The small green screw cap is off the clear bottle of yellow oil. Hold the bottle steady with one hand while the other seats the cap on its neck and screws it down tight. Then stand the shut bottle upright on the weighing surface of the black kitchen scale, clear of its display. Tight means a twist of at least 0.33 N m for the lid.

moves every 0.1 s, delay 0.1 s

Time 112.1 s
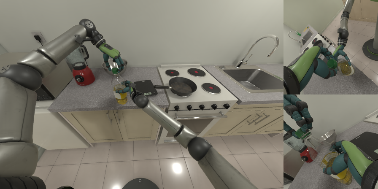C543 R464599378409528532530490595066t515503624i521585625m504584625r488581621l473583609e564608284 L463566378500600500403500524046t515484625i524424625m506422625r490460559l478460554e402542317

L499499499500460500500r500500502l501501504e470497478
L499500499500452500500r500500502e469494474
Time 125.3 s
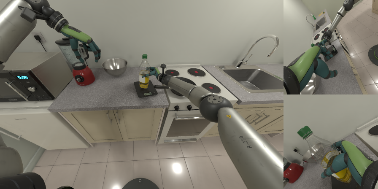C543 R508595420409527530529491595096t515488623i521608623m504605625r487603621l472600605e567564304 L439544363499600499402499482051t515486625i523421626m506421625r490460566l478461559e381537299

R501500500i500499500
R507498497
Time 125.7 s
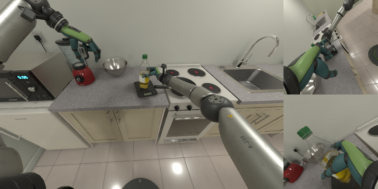C543 R509594419409527530529491595096t515487623i521603625m503607626r487607622l472604602e569564303 L439544363499600499402499482051t515486625i523421626m506421625r490460566l478461559e381537298

R534488489
R537486487i500504499
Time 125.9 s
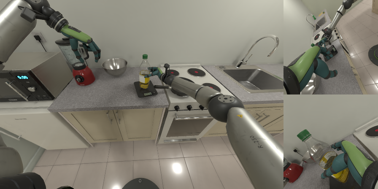C543 R515593418409527531529491595096t515487623i521602625m503607626r487607622l472605602e577562302 L439544363499600499402499482051t515486625i523421626m506421625r490460566l478461559e381537298

R534487487
R530489489
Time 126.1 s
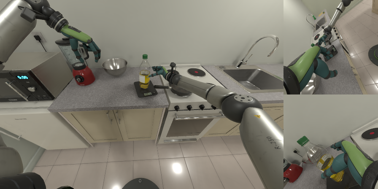C543 R523590415409527531529491595096t515487623i521603625m503607626r487607622l472605602e586559300 L439544363499600499402499482051t515486625i523421626m506421625r490460566l478461559e381537298

R526492491
R520493494
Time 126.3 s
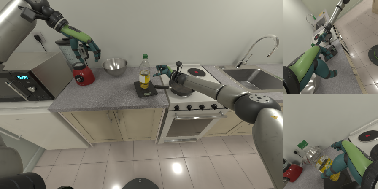C543 R530587413409527531529491595096t515487623i521606624m503607626r487607622l472605602e593557297 L439544363499600499402499482051t515486625i523421626m506421625r490460566l478461559e381537299

R515495495
R508497497
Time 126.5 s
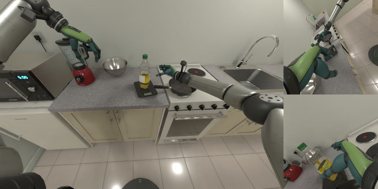C543 R534586411409527531529491595096t515487623i521606624m503607626r487607622l472605602e597555295 L439544363499600499402499482051t515486625i523421626m506421625r490460566l478461559e381537299

hold
hold
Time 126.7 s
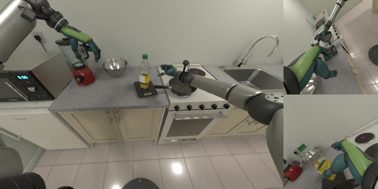C543 R537585410409527531529491595096t515487623i521606624m503607626r487607622l472605602e599554295 L439544363499600499402499482051t515486625i523421626m506421625r490460566l478461559e381537299

hold
R500500500
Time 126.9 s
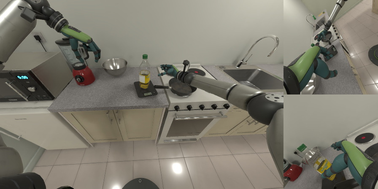C543 R537585410409527530529491595096t515487623i521606624m503607626r487607622l472605602e599554295 L439544363499600499402499482051t515486625i523421626m506421625r490460566l478461559e381537298

hold
hold
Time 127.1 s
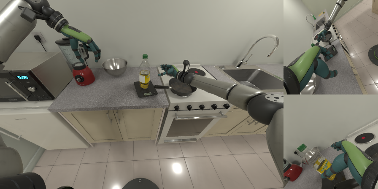C543 R537585410409527530529491595096t515487623i521606624m503607626r487607622l472605602e598554295 L439544363499600499402499482051t515486625i523421626m506421625r490460566l478461559e381537299

hold
hold
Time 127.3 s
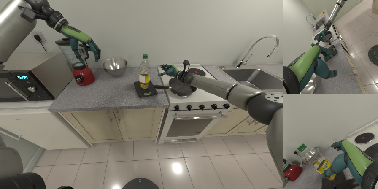C543 R537585410409527530529491595096t515487623i521606624m503607626r487607622l472605602e598554295 L439544363499600499402499482051t515486625i523421626m506421625r490460566l478461559e381537299

hold
hold
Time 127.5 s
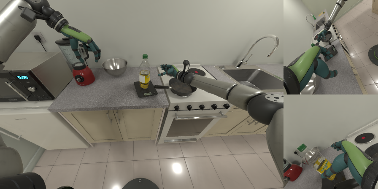C543 R537585410409527530529491595096t515487623i521606624m503607626r487607622l472605602e598554295 L439544363499600499402499482051t515486625i523421626m506421625r490460566l478461559e381537299

hold
hold
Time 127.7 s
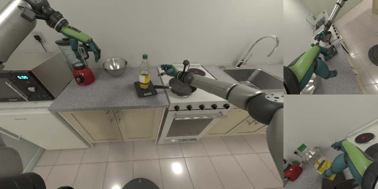C543 R537585410409527530529491595096t515487623i521606624m503607626r487607622l472605602e598554295 L439544363499600499402499482051t515486625i523421626m506421625r490460566l478461559e381537299

done
